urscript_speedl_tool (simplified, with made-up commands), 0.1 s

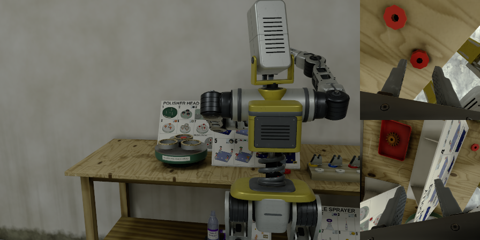R 437 231 1759, 0 100 1, 28 1 -96, 45. L 423 544 1453, 0 100 -1, 16 0 -99, 41. Base. Camera 594, -1 21 98, 100 3 0

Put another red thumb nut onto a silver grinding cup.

right: speedl(in_tool([0.000, 0.000, 0.000, 0.00, 0.00, 0.00]), a=5)
right: rq_move(150)
left: speedl(in_tool([0.003, -0.009, 0.020, 0.00, 0.00, 0.07]), a=5)
left: rq_move(160)
set_base([0.000, 0.000, 0.00])
